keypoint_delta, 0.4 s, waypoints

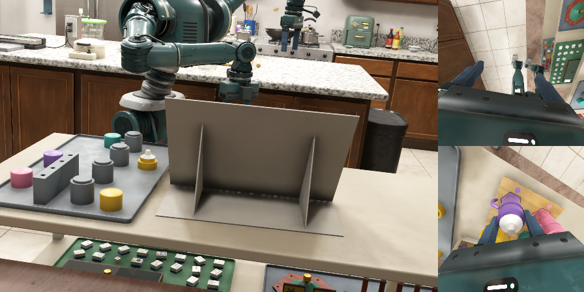R 81 365 1451, 0 100 -1, 85 0 52, 53. L 287 183 1960, 0 100 0, -47 0 -88, 110. Base. Camera 494, 2 29 96, 100 -8 0

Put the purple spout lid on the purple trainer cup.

R500502500502500519498500481 L500500500 B500500500
